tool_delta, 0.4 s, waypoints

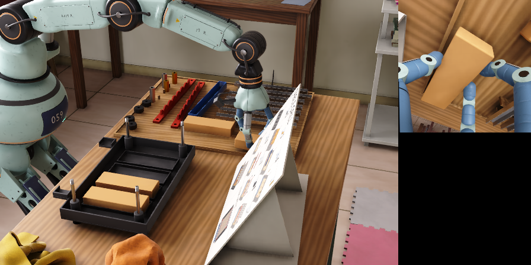R 142 766 1356, 7 99 -9, 32 6 95, 44, tips 0 -39 147, 17 19 143, -18 19 143. Base. Camera 1585, 0 48 87, 100 1 0

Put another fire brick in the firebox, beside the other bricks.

R533477438501499500485t500523492i492486495m508486495 B500500500
